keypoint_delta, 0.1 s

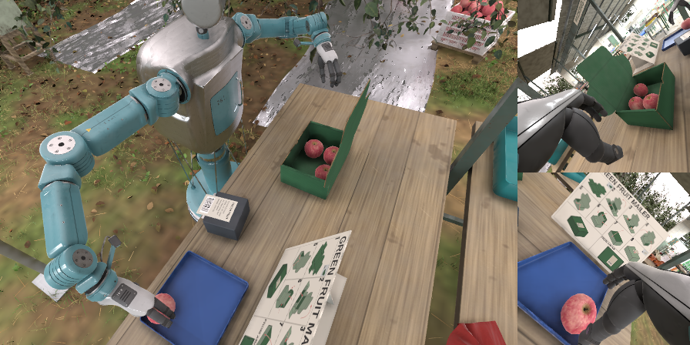R -305 705 157, 0 100 1, 89 1 -46, 92, tips 15 -7 124, 21 100 125, 4 101 125. L 230 607 923, 11 94 -31, -33 33 88, 59, tips 15 -10 124, 22 -84 125, 4 -84 125. Base. Camera 810, -5 78 63, 100 6 0

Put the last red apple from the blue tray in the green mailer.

R495533505498500496503500505t500500500i500500500m500500500 L500500500498501504501498496t500500500i500500500m500500500
